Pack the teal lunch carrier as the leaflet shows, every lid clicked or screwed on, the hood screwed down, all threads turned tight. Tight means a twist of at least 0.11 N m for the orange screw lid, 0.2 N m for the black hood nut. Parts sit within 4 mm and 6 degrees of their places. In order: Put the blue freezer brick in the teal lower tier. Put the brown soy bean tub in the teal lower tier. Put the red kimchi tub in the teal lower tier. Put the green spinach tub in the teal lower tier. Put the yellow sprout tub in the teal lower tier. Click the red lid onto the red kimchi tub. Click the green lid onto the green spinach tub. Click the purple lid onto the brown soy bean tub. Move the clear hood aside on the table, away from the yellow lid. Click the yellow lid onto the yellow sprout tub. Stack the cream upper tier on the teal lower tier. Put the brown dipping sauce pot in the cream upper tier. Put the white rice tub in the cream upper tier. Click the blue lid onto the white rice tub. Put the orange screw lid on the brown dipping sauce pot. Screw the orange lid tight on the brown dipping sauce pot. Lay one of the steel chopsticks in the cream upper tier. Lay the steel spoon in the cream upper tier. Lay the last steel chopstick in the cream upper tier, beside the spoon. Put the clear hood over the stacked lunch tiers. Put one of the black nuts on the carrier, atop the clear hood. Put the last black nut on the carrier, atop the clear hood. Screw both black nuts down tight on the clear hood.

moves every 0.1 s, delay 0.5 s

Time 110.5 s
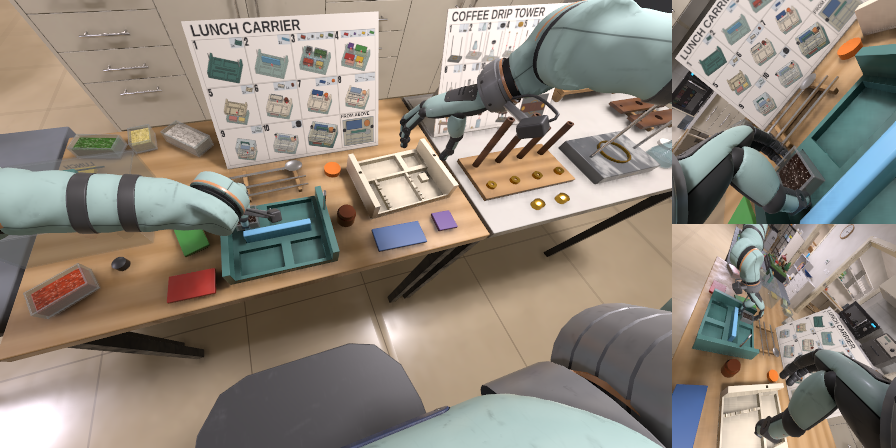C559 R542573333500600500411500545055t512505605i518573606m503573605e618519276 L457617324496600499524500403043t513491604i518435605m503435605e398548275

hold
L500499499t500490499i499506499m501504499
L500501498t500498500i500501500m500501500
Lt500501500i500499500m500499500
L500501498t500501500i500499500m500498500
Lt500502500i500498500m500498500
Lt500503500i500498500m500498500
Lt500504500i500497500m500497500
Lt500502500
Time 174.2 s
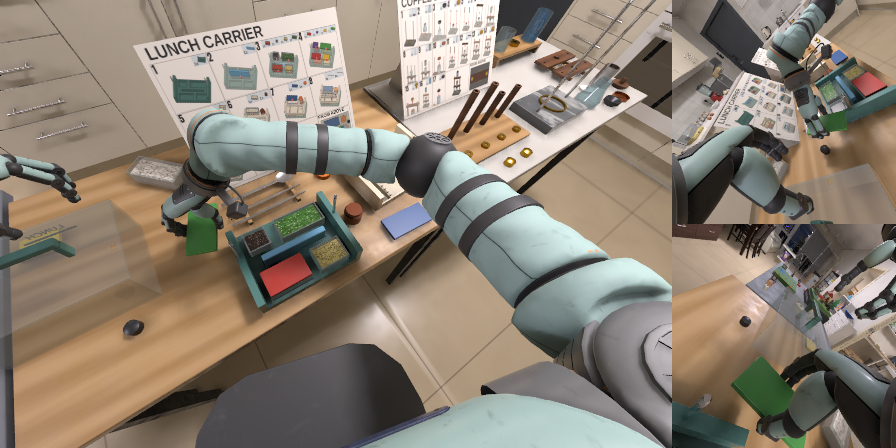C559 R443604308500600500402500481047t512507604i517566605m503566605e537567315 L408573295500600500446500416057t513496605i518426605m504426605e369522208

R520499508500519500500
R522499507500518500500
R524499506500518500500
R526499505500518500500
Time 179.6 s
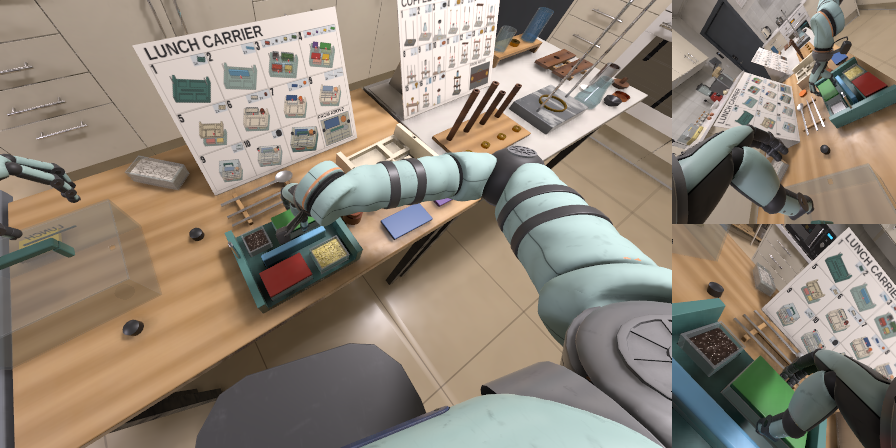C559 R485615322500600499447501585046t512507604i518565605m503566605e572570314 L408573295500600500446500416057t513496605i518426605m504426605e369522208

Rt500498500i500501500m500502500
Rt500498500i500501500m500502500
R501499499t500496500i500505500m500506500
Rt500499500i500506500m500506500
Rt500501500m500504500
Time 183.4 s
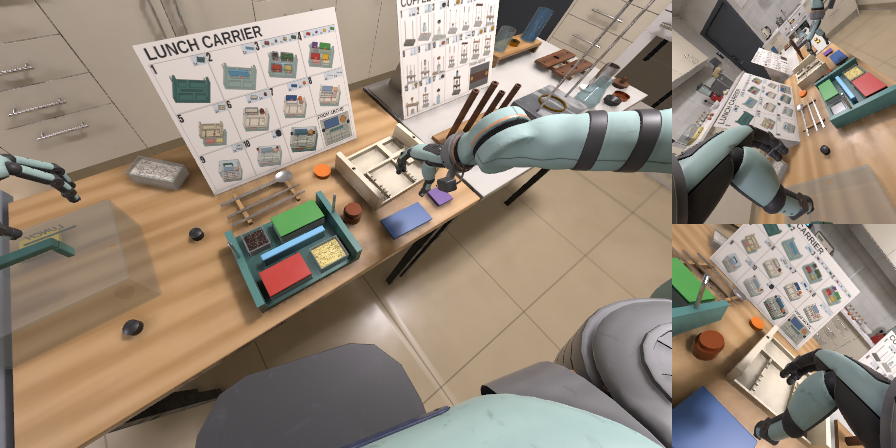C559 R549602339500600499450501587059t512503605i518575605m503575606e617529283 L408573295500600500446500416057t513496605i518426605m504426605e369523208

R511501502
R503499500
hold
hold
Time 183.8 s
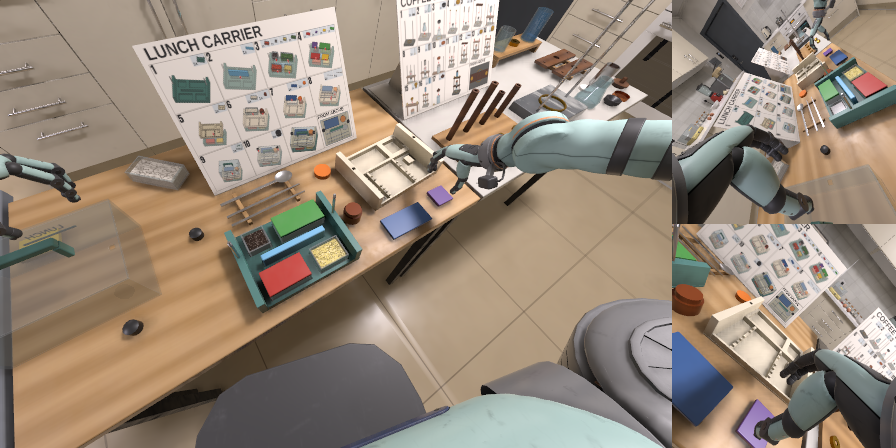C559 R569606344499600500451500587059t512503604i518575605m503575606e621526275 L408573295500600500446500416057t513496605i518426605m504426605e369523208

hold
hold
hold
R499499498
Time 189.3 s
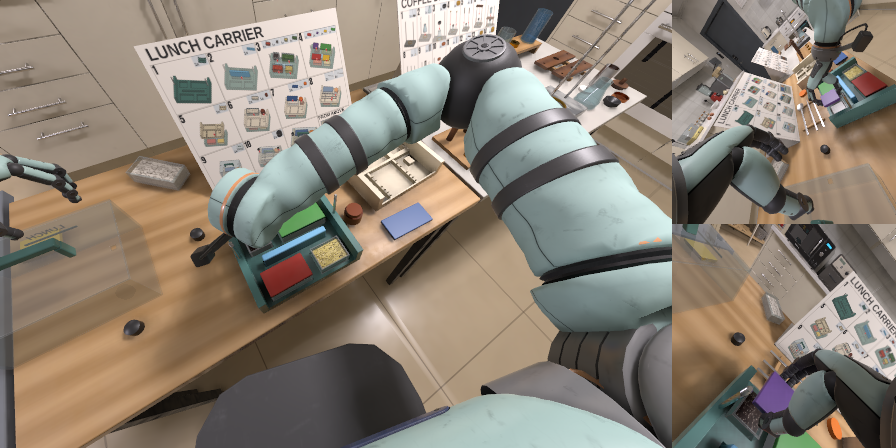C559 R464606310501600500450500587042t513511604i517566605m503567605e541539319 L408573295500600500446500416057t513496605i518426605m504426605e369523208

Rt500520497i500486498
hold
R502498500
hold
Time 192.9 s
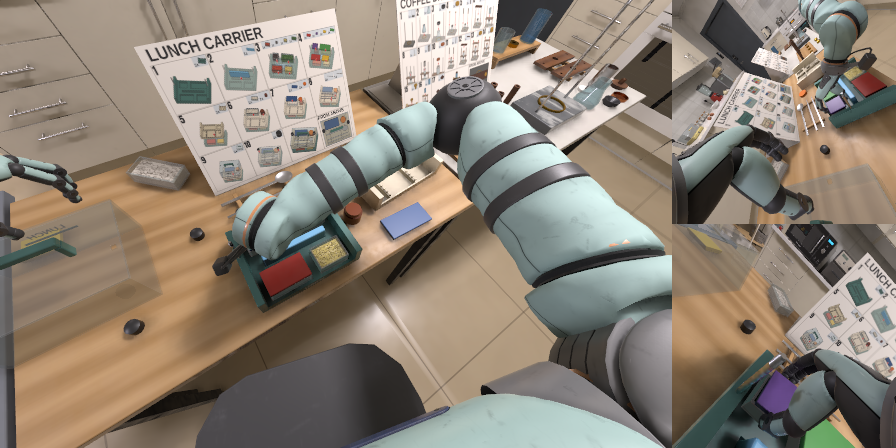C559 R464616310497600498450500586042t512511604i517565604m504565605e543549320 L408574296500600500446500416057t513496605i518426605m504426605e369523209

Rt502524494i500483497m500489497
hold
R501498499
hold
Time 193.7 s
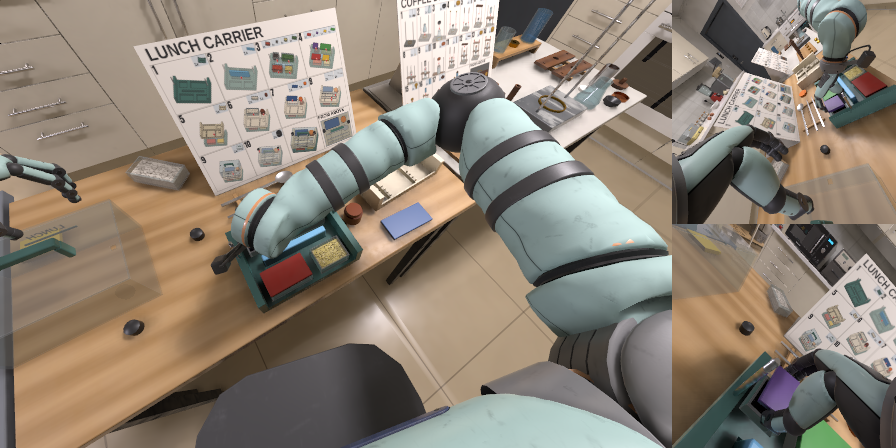C559 R465615310497600497450501587036t512514604i518562605m504563605e543548319 L408573295500600500446500416057t513496605i518426605m504426605e369523208

hold
hold
Rt503525494i499485497m500490498
R502500499t501512498i499493499m500495499
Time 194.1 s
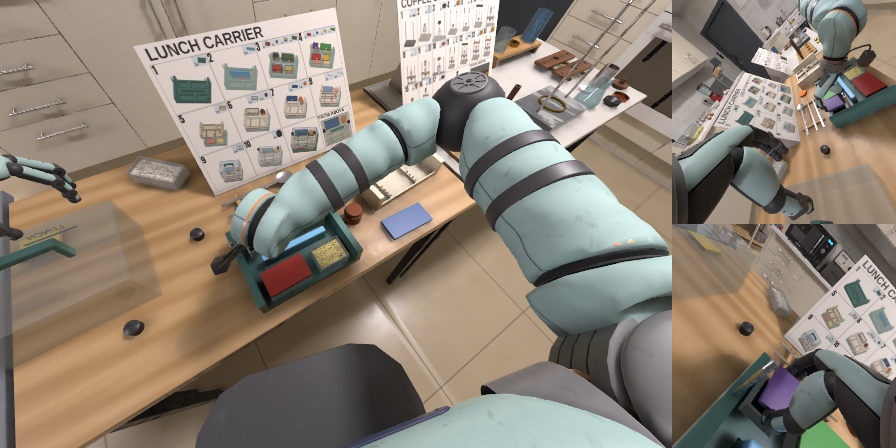C559 R464614310497600498450501587034t512515604i518560605m503562605e543548319 L408573295500600500446500416057t513496605i518426605m504426605e369523208

R502501499t500500499i500501500m500501500
R502502498t500499500
Rt500498500i500502500m500502500
Rt500498500i500502500m500503500
Rt500497500i500503500m500504500
Rt501492500i500510500m500510500
Rt501493500i500512500m500510500
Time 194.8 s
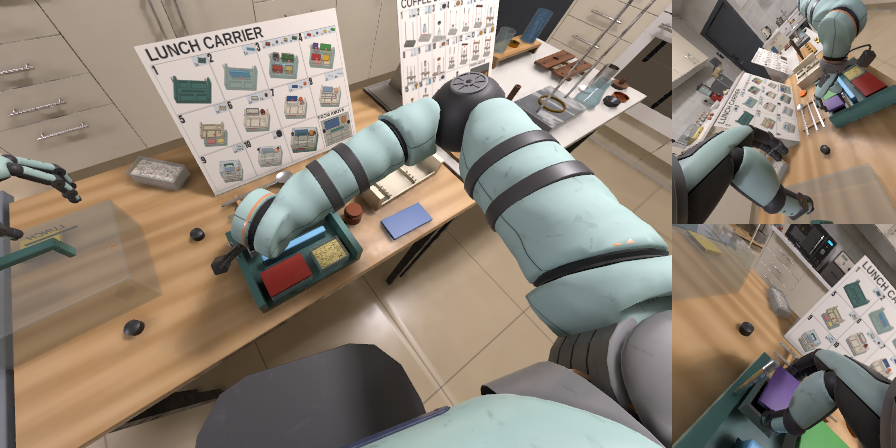C559 R464615310497600498450500586036t512514604i518561605m503562605e543548320 L408573295500600500446500416057t513496605i518426605m504426605e369523208

Rt501497500i500512500m500506500
Ri500508500m500501500
Ri500500501m500498500
R502498499t500501500i500497500
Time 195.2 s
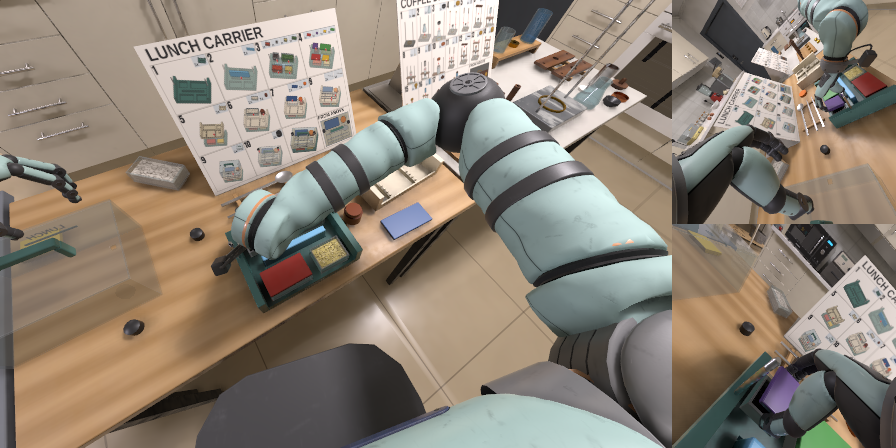C559 R464615310497600498450500586041t512510604i518563604m503566605e543548320 L408573296500600500446500416057t513496605i518426605m504426605e369523208

Ri500496500
Ri500498500
hold
hold
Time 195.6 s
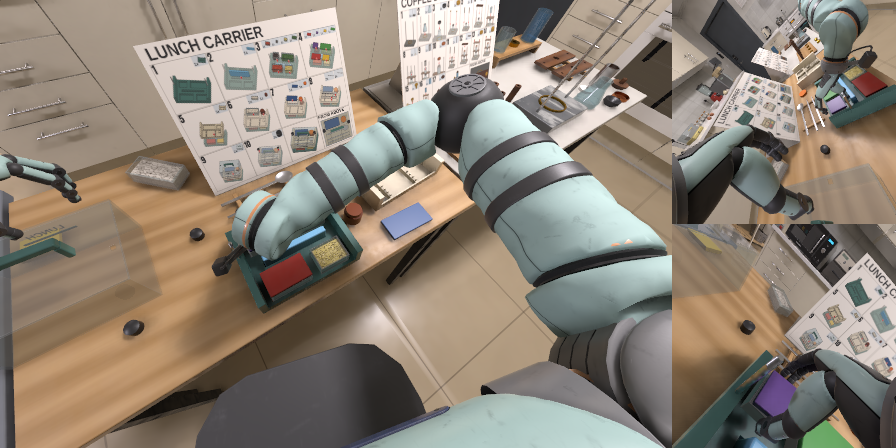C559 R465615309497600497450501586056t513506604i518576605m503574605e543548319 L408573295500600500446500416057t513496605i518426605m504426605e369523208

R501493499
R501488499
R501487499
R501487499
R501491499
hold
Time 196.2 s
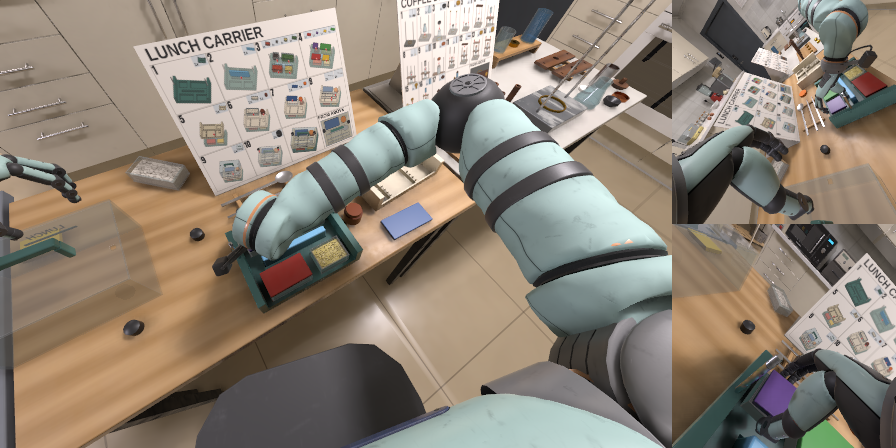C559 R465615310497600497450501587053t513506604i518572605m503572605e543548319 L408573295500600500446500416057t513496605i518426605m504426605e369523208

hold
Rt500504500i500497500m500497500
Rt500509500i500491500m500492500
Rt500513500i500487500m500488500
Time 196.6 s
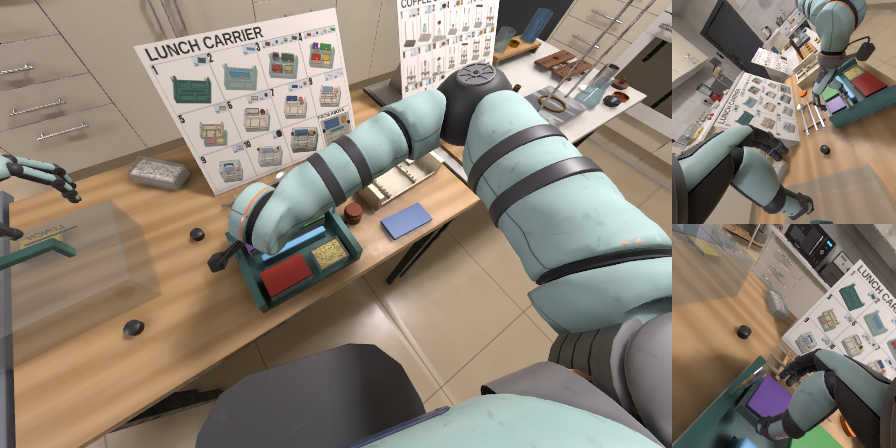C559 R465610309497600498450501586053t513507604i518572605m503572605e544545320 L408573295500600500446500416057t513496605i518426605m504426605e369523208

Rt500512500i500488500m500488500
Rt500510500i500489500m500488500
Rt500508500i500495500m500495500
Rt500502500i500496500m500496500
Rt500503500
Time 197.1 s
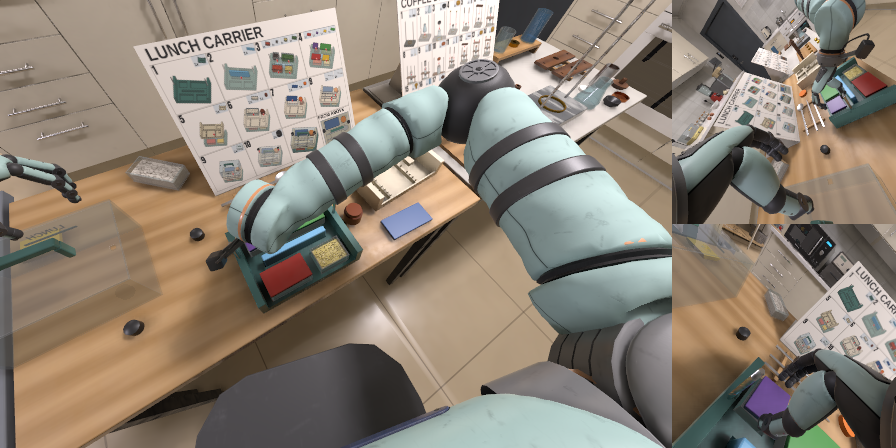C559 R465610309497600497450501587042t513512604i518567605m503567605e544544320 L408573295500600500446500416057t513496605i518426605m504426605e369523208

Rt500503499i500496499
Rt500501500i500499500
Rt500504499i500497499m500498499
Rt501511497i499493498m500496499
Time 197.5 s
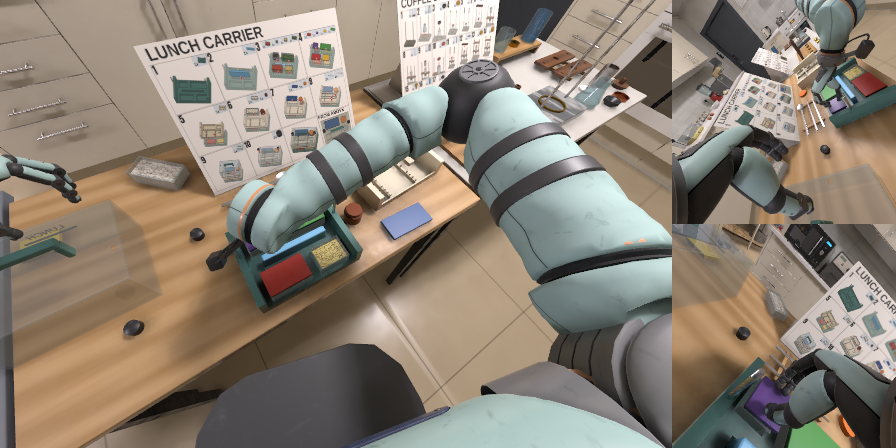C559 R465610309497600497450501587019t513524604i518555605m503555605e544544320 L408573295500600500446500416057t513496605i518426605m504426605e369523208

Rt500501500i499500500m500499500
Rt499496501i500503501m500501501
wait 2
R501501500m500501500
R501504501i500501500
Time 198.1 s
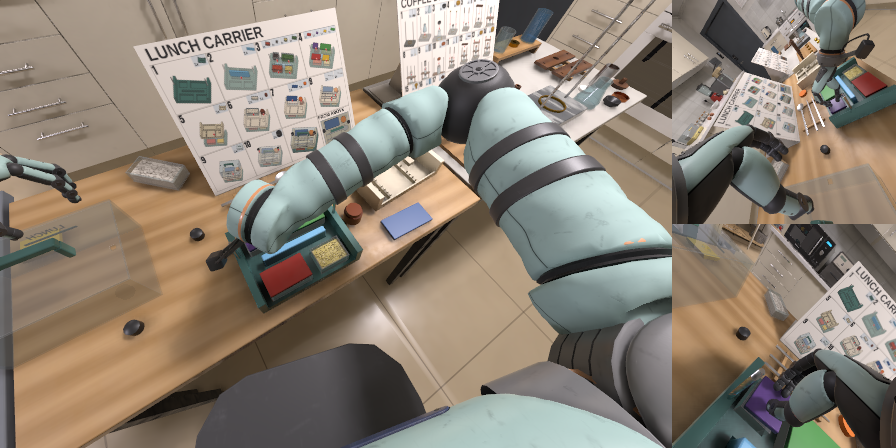C559 R465610309497600497450501586009t513529603i518550604m503552604e544544320 L408573295500600500446500416057t513496605i518426605m504426605e369523208

R501503500
hold
hold
R501502499
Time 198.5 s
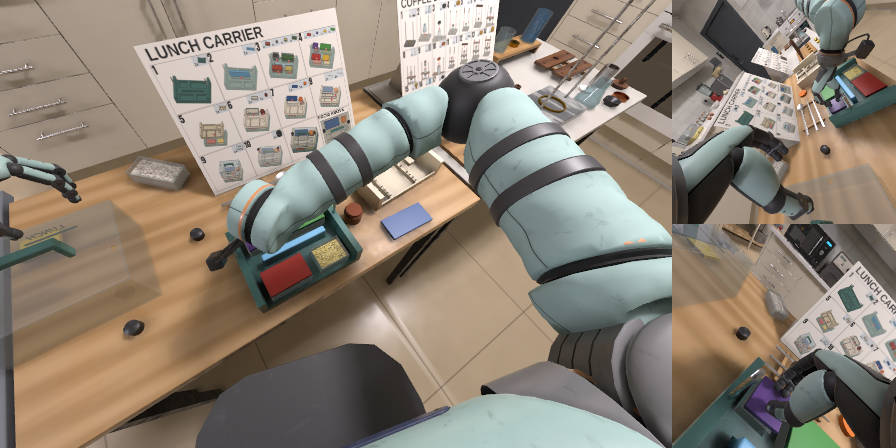C559 R465610309497600497450501586014t512526604i518552605m503552605e544544320 L408573295500600500446500416057t513496605i518426605m504426605e369523208

R501505499
R501507499m500502502
R502508499t501503500i500499500m500502502
R502509499t501509498i500495499m500500501
R501510499t502515496i500491497m500498500
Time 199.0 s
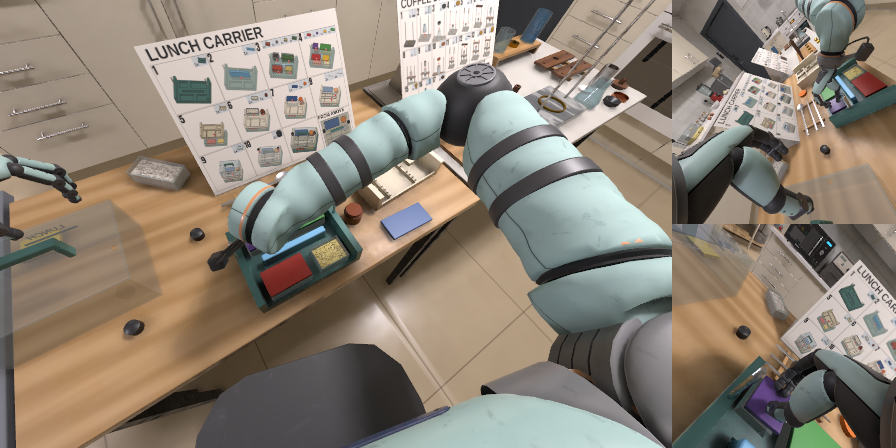C559 R465611310497600498450500586014t512525604i518553605m503552604e544545320 L408573296500600500446500416057t513496605i518426605m504426605e369523208

R501511499t502515495m500497500
Rt502513496
Rt502508497i499500500
Rt500501500i500501501m500502503
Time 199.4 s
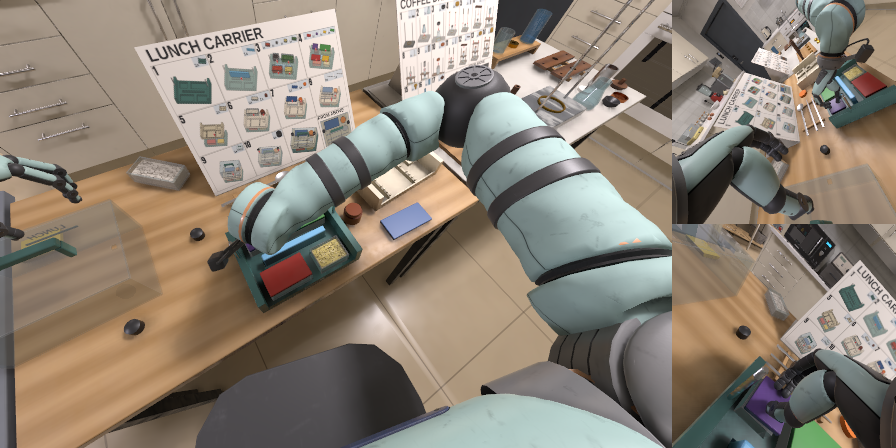C559 R464612311497600498450500586014t512526604i518553605m503552603e543546320 L408573296500600500446500416057t513496605i518426605m504426605e369523209

R503509498t500499501i500502501
R503510498t500498501i500503501
Rt500496502i500504502m500503504
R503511499t500495502i500504502
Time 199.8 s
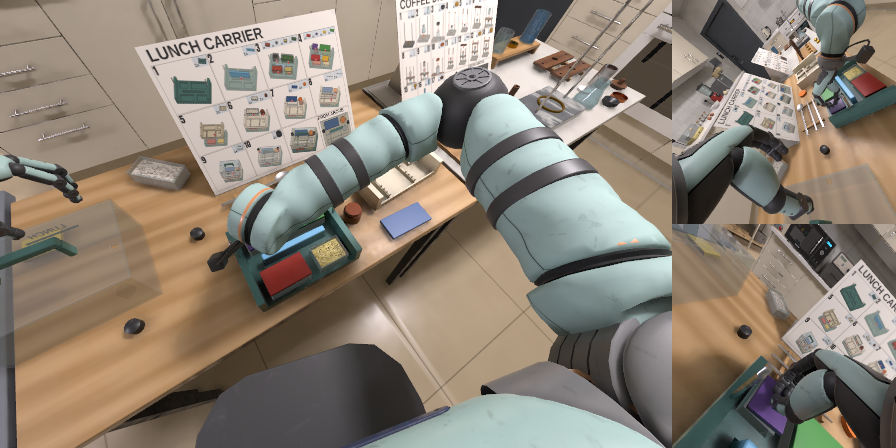C559 R464612311497600498450500586000t513536601i518545602m504549601e543547320 L408574296500600500446500416057t513496605i518426605m504426605e369523209

Rt499493503i500505502m500504504
Ri500506502
Rt499492503
Ri500506502
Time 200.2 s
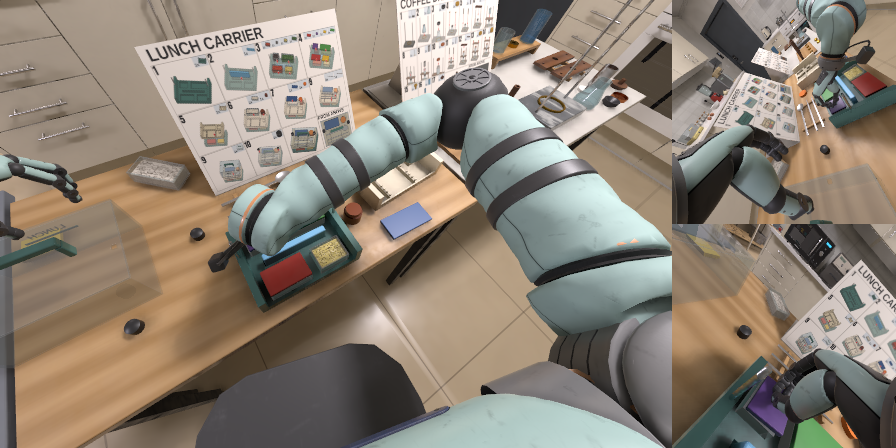C559 R464612311497600499450499586000t514536601i517545602m504548601e543547320 L408573296500600500446500416057t513496605i518426605m504426605e369523209

Rt499491503
hold
Ri500506502
R501498500
R502497499t499490503m500505504
R502494499
R502487498t500495501i501502501m500505503
R502485498
Rt500499500m500501500
Rm500499500
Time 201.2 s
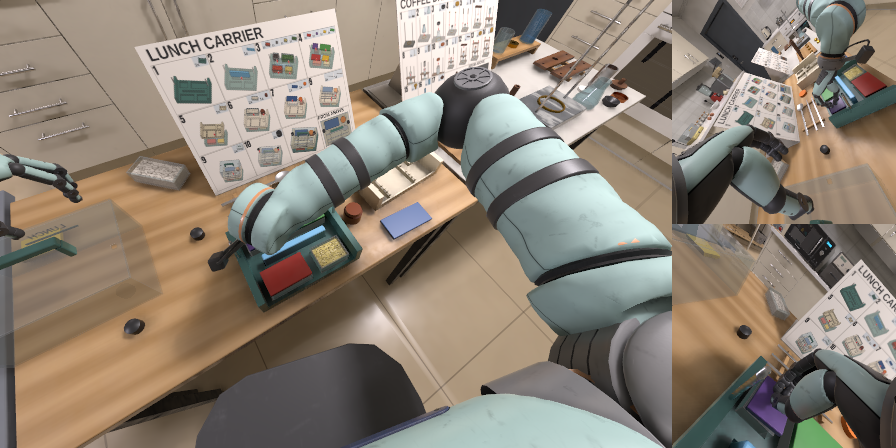C559 R464612310497600498450500586003t513533603i517549604m504549602e543546320 L408573296500600500446500416057t513496605i518426605m504426605e369523209

hold
hold
hold
R500498499501500498500t500497501i500503500m500503500
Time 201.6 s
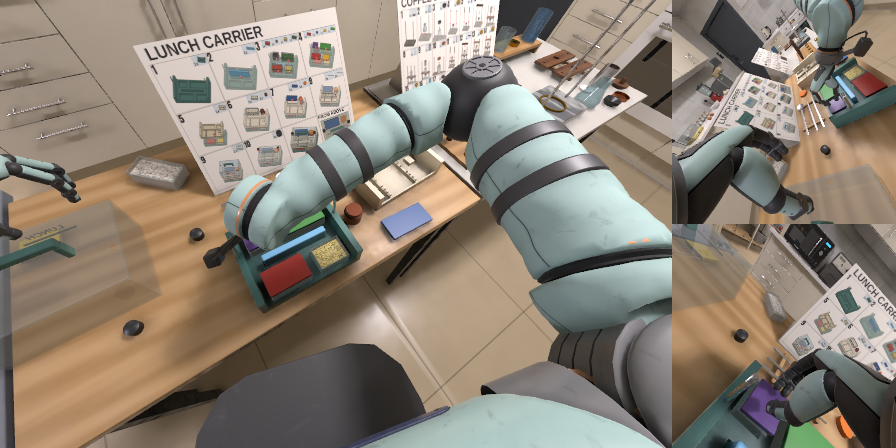C559 R465608310497600498450501587015t513526604i518553605m504554606e544543320 L408573295500600500446500416057t513496605i518426605m504426605e369522208

R500498499503500495500t500491501i500508500m500509500
R501499499504500494500t500486500i500513500m500514500
R501499498503500494500t500483500i500516500m500516500
R500499498503500494500t500487500i500513500m500513500
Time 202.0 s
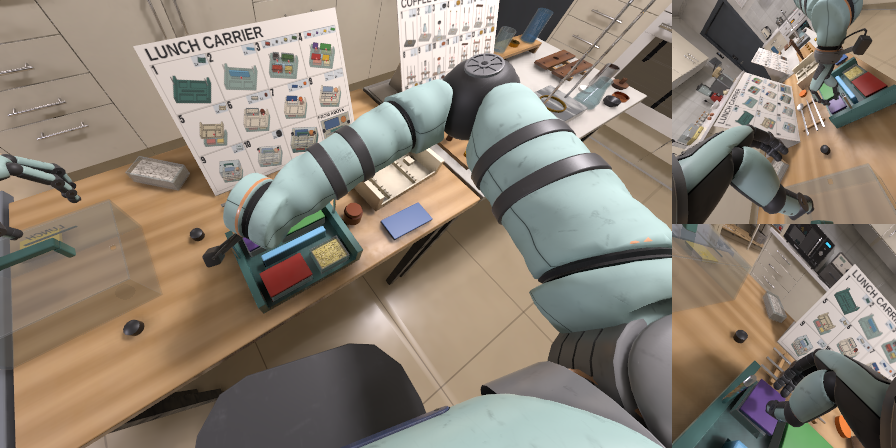C559 R465607310497600497450501587014t513526604i518553606m504553606e544543320 L408573295500600500446500416057t513496605i518426605m504426605e369523208

R500499498504500495500
R501499499504500495500
R501499499503500495500
R500499499502500497500
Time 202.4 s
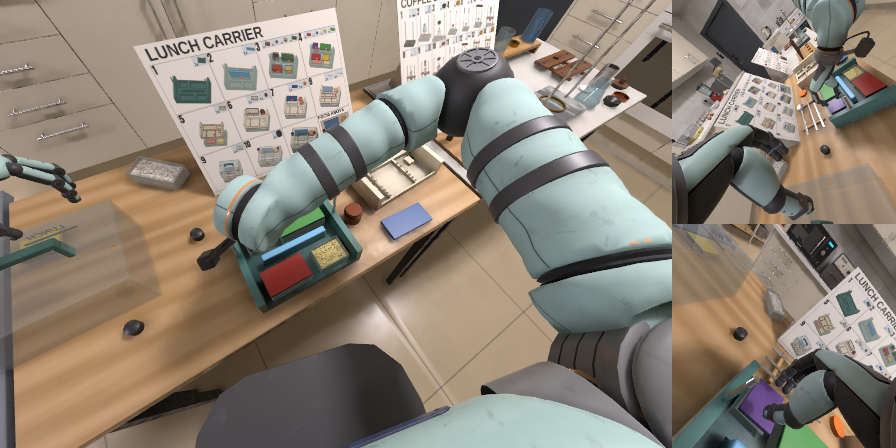C559 R465607310503600501450501586030t513518605i518560606m504561606e541541319 L408573295500600500446500416057t513496605i518426605m504426605e369523208

hold
hold
hold
hold
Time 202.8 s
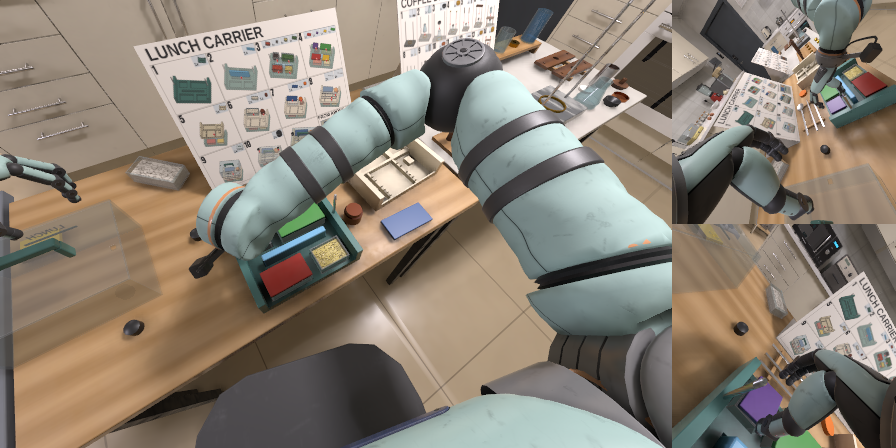C559 R465607310512599506450501587055t512506605i518573606m504574606e535539318 L408573295500600500446500416057t513496605i518426605m504426605e369523208

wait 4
R502502499
R502507499
R501509499
R501509500i499498500m500497500
R502509500t500502500i499496500m500495500
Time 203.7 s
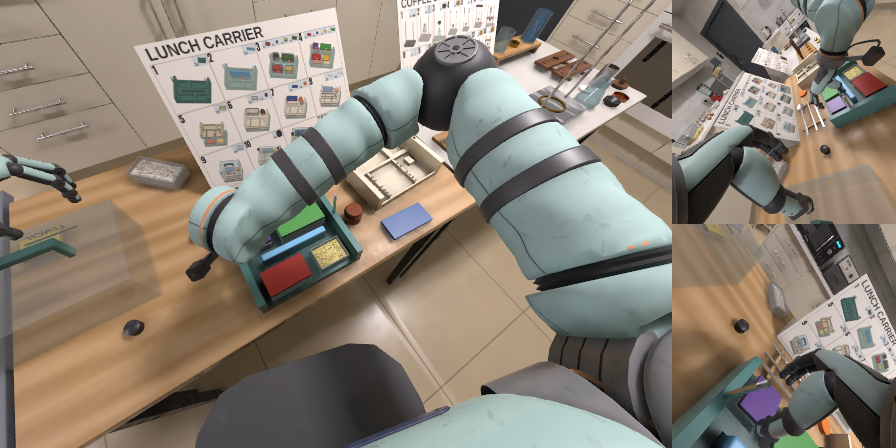C559 R465607310514599508450501587055t512505605i518573606m504574606e533538317 L408573295500600500446500416057t513496605i518426605m504426605e369523208

R502508499m500495500
R501504499i500496500m500495500
Rt500502500i500496500m500494500
Ri500496500m500494500
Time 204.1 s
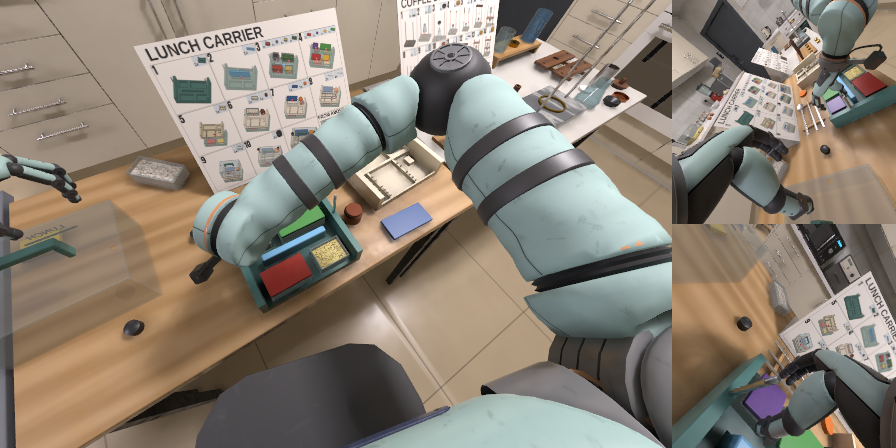C559 R465610309514599508450501587056t512505605i518573606m504574606e533540317 L408573295500600500446500416057t513496605i518426605m504426605e369523208

Rt500502500i500495500m500499500
Rt500498499i500495499m500500499
Rt500501500i500498500m500497499
Rt501510499i500494499m500494498
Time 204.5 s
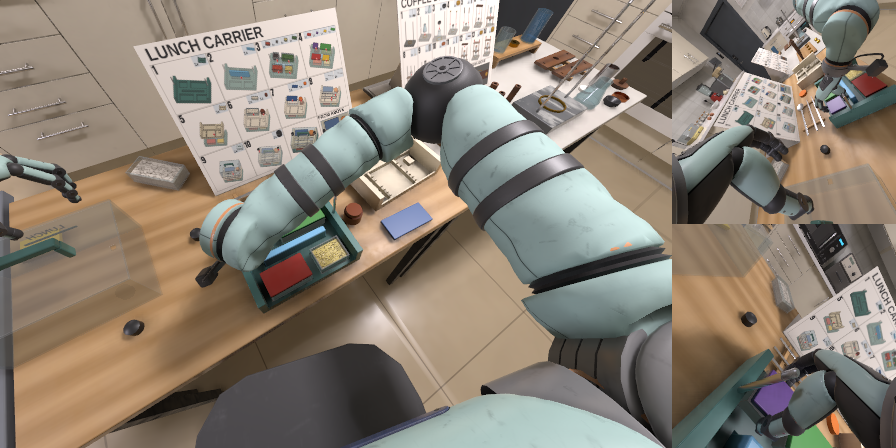C559 R465614310514599508450501587049t513507605i517569606m504568606e533543317 L408573295500600500446500416057t513496605i518426605m504426605e369523208

Rt501518498i500489498m500492498
R502498499499499500500t501518498i500488497
R502494499t501519497i500486497m500490498
R501489499499500502500
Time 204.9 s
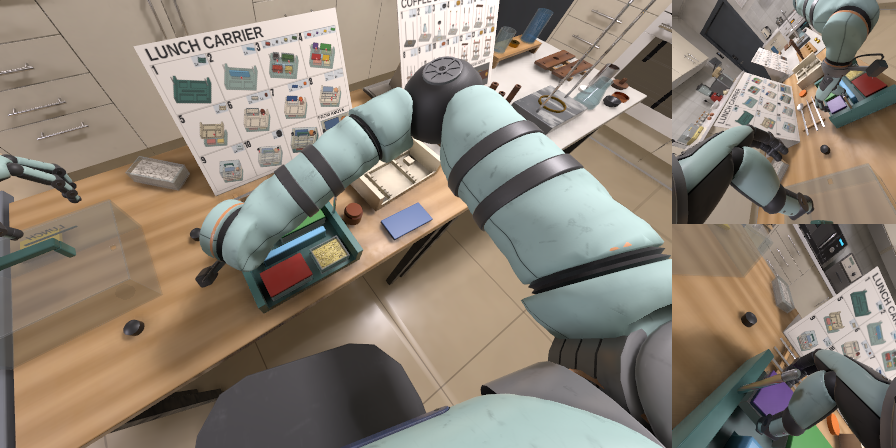C559 R465614310514599508450501587046t513507605i517565606m504566606e533543317 L408573295500600500446500416057t513496605i518426605m504426605e369523208

R501489500498500505500
R502492500496500508500t501520497
R502494500495500509500
R501494500496499508500
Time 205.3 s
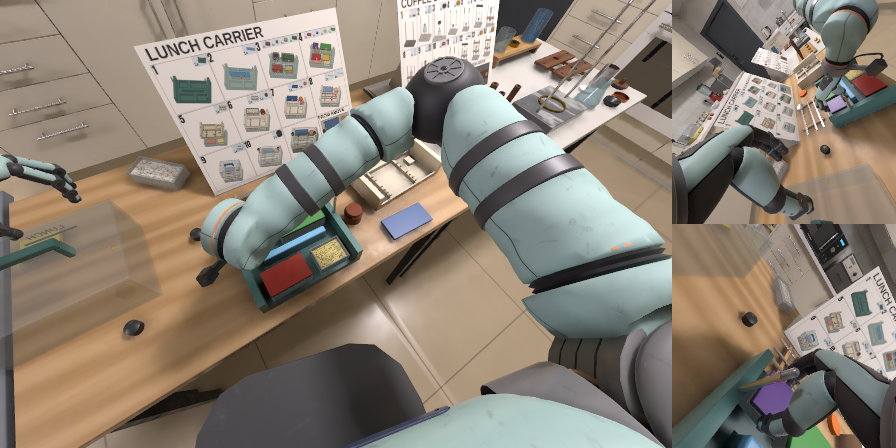C559 R465614309514599507449501586043t513509605i518564605m504565605e533543317 L408573295500600500446500416057t513496605i518426605m504426605e369523208

R501496500497499504500
hold
R501498499500500501500
hold
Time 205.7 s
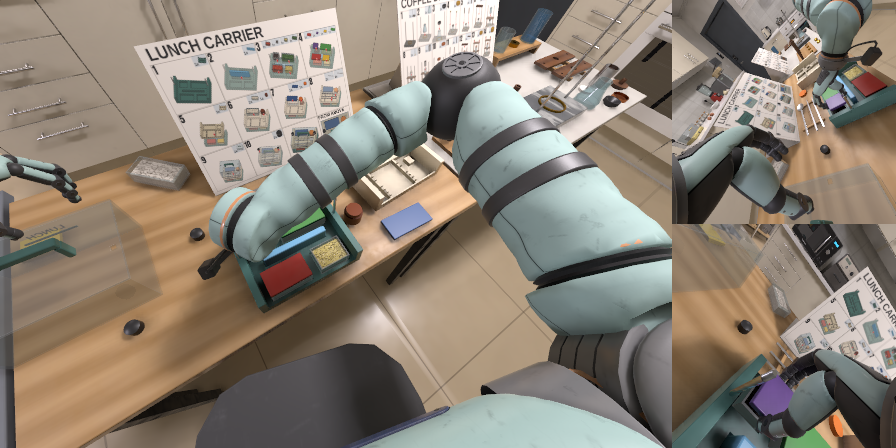C559 R465610309506600503449501586043t513508604i518563605m503563605e538542319 L408573295500600500446500416057t513496605i518426605m504426605e369523208

hold
hold
R501501500500500499500
R501503500
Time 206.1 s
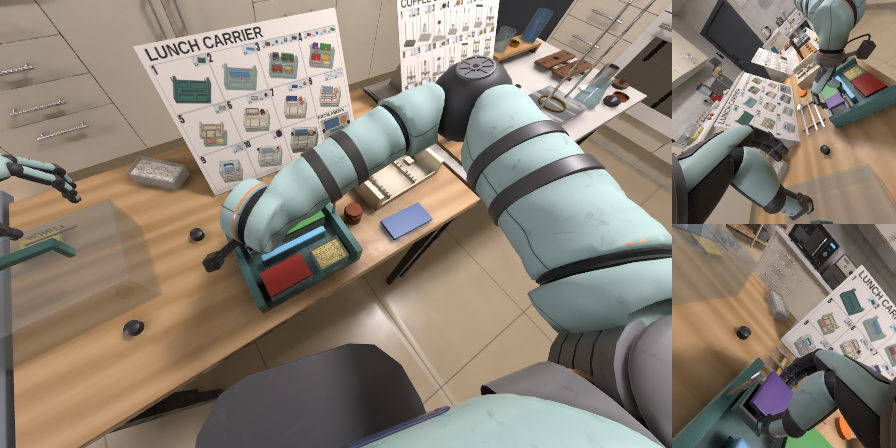C559 R465609310500600499448501586043t513508604i518563605m503563605e542543319 L408573295500600500446500416057t513496605i518426605m504426605e369523208

R501504501501501499500
R501504501501501499500
R501504501501500499500
R501504500
R501504500
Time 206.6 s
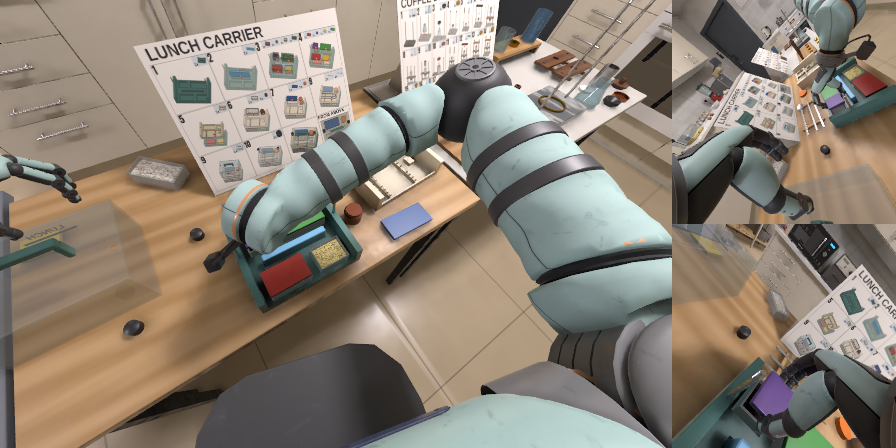C559 R465610310501600499448501586043t513508604i518563605m503563605e542544319 L408573295500600500446500416057t513496605i518426605m504426605e369523208

R501504500500500499500
R501504499
R501504499
R501498500
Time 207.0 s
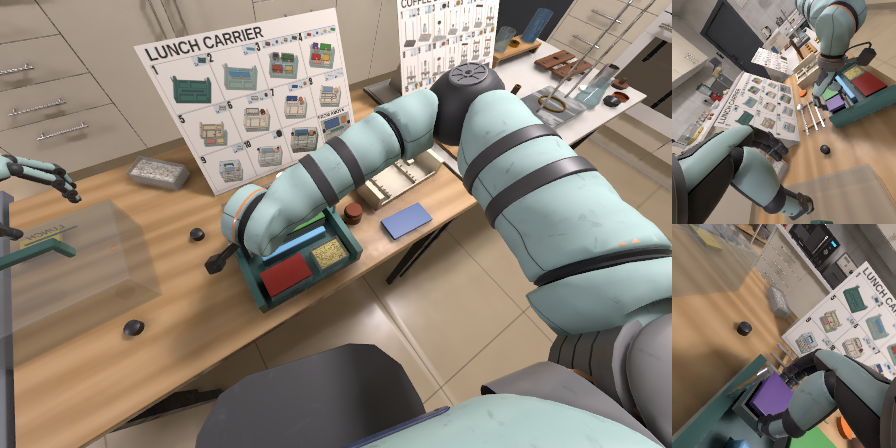C559 R465612310502600501449501586043t513508604i518563605m503563605e541545319 L408573295500600500446500416057t513496605i518426605m504426605e369523208

hold
hold
Rt500521498i499488498
hold
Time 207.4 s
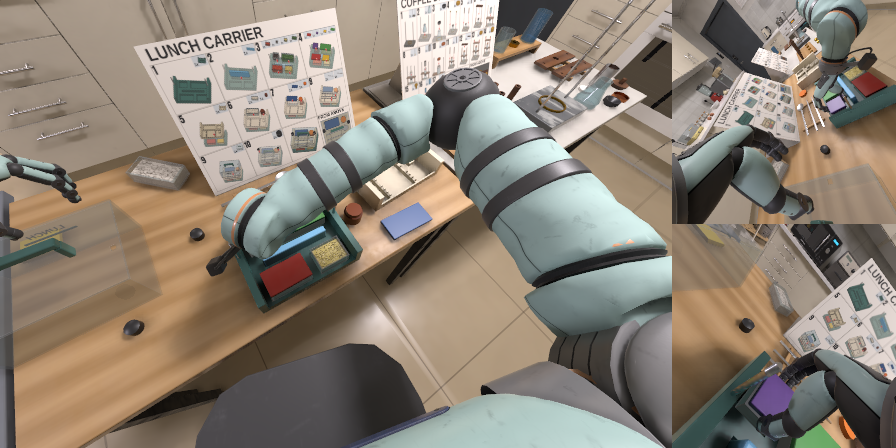C559 R465615311503600501449501586043t513508604i518563605m503563605e541547319 L408573295500600500446500416057t513496605i518426605m504426605e369523208

hold
R501498499
R501498499501500501500
R500498499
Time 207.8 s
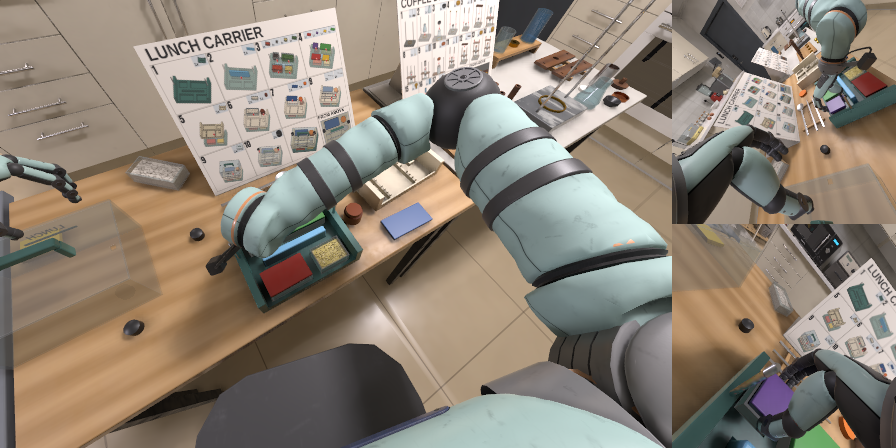C559 R465614311503600500449501586043t513508604i518563605m503563605e541546319 L408573295500600500446500416057t513496605i518426605m504426605e369523208

hold
R500499498
R501500498
R501500499
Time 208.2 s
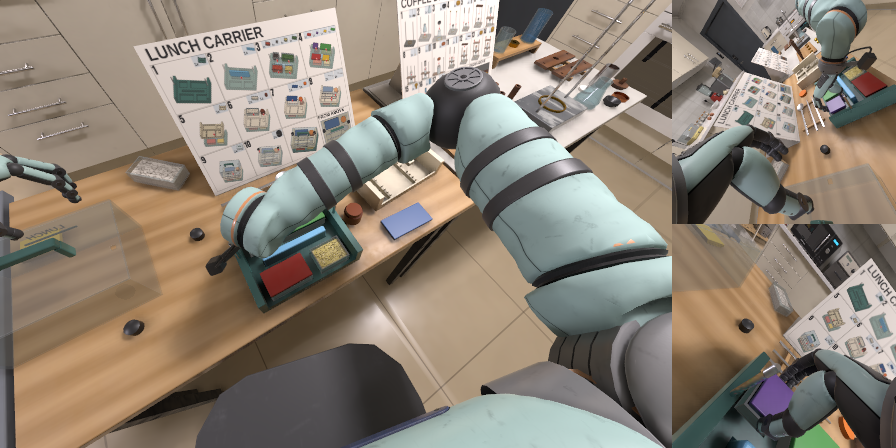C559 R465614311503600501449501586043t513508605i517563605m503563605e541546319 L408573295500600500446500416057t513496605i518426605m504426605e369523208

R501501500
R501502500
R501502499
hold
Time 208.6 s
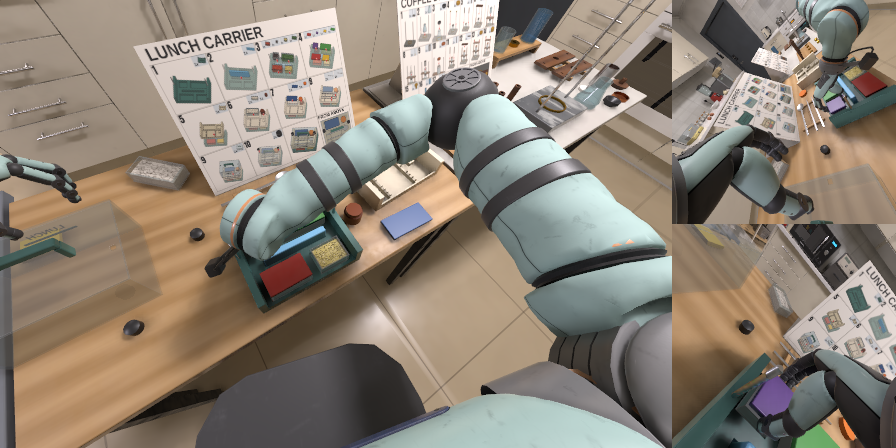C559 R464614310503600501449500586043t512508605i517563605m503563605e540546319 L408573295500600500446500416057t513496605i518426605m504426605e369523208

R502501499
hold
R501499500
hold
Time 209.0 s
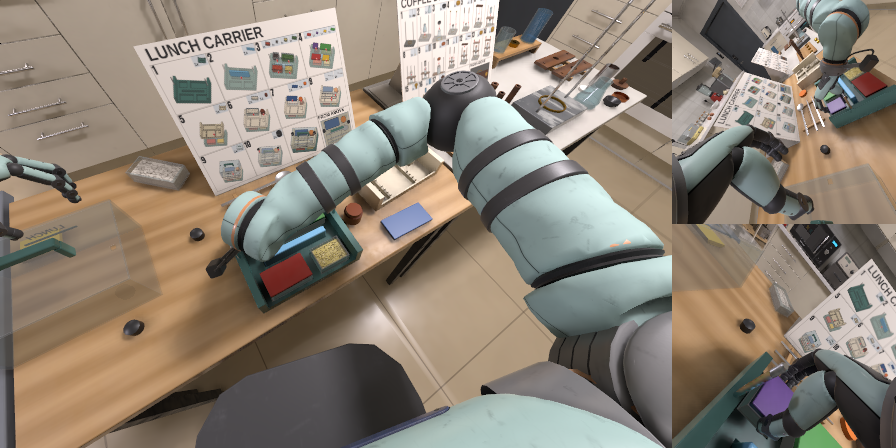C559 R464615310503600501449500586043t512508605i517563605m503563605e540547319 L408573295500600500446500416057t513496605i518426605m504426605e369523208

R501499499
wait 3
R502502500500499501500
R502505500t501525496i500486497m501491498
R502506499t501526495i500485496
R502508499t501527495
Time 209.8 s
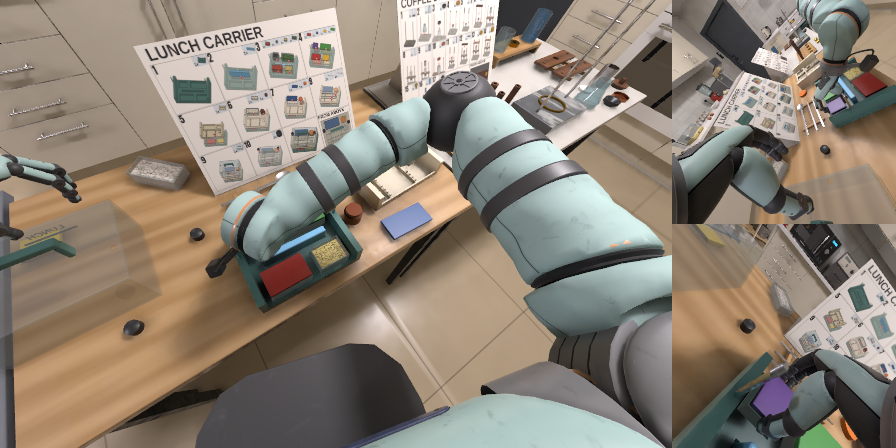C559 R464615310503600501449500586043t512508605i517563605m503563605e540547319 L408573295500600500446500416057t513496605i518426605m504426605e369523208

R502509500499500500500t501526495
R502508500t502526496m500490498
hold
hold
R502501499
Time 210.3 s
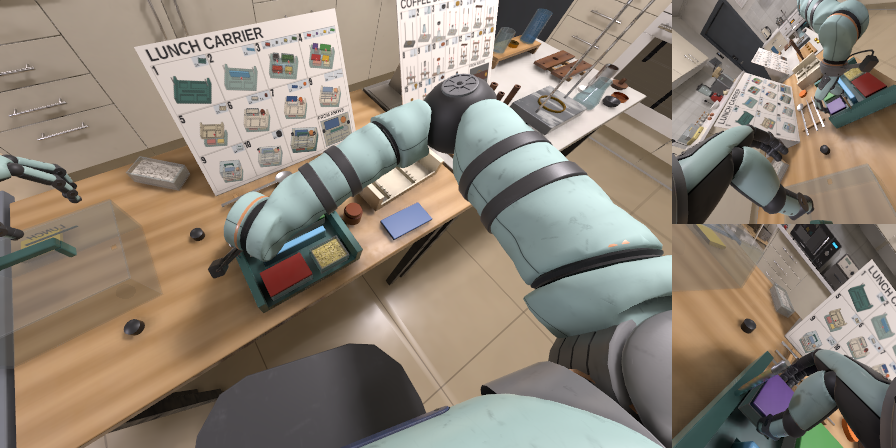C559 R464616311502600501448500585042t512508605i517563605m504563605e541548319 L408573296500600500446500416057t513496605i518426605m504426605e369523209

R502497499
R502497499
hold
hold
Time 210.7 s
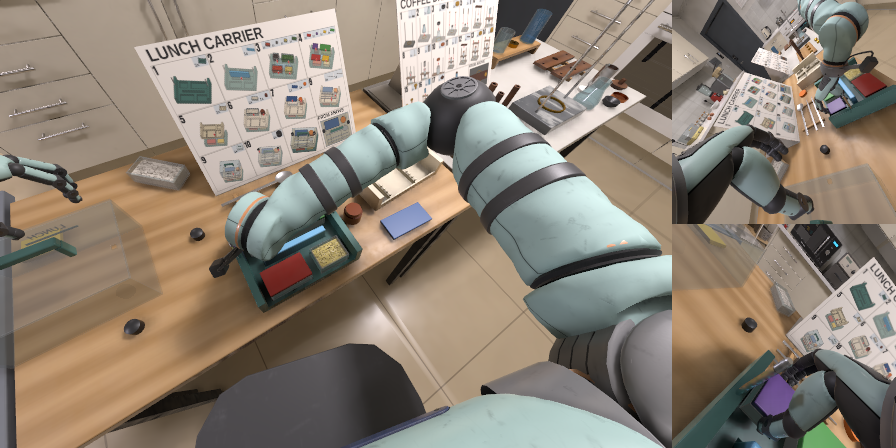C559 R464616311502600501448500585042t512508604i517562605m504563605e541549320 L408574296500600500446500416057t513496605i518426605m504426605e369523209

hold
Rt501520498i500488498m500492498
R501499499t500507500i500496500m500497500
R502499498t500499500i500501500m500501500
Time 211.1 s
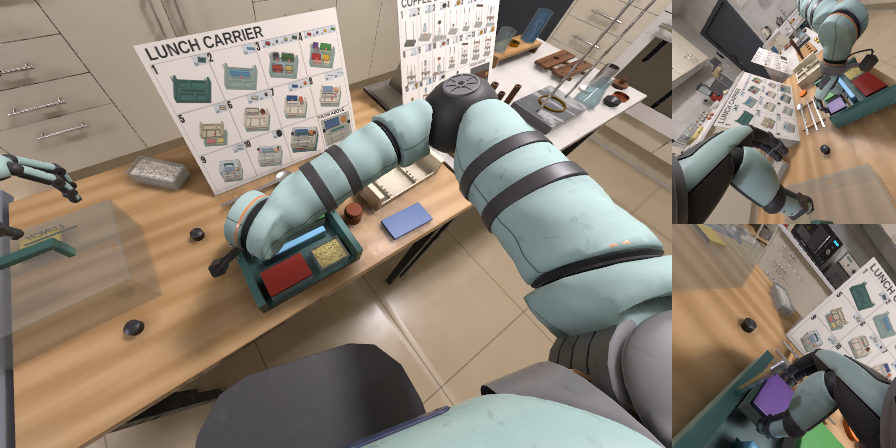C559 R464616310502600500448501586042t512508604i517562605m504563606e541548319 L408573295501600500446500416057t513496605i518426605m504426605e369523208

R502498497t500499500i500501500m500501500
R502499497t500498500i500501500m500502500
Rt500498500i500501500m500502500
Rt500496500i500506500m500506500
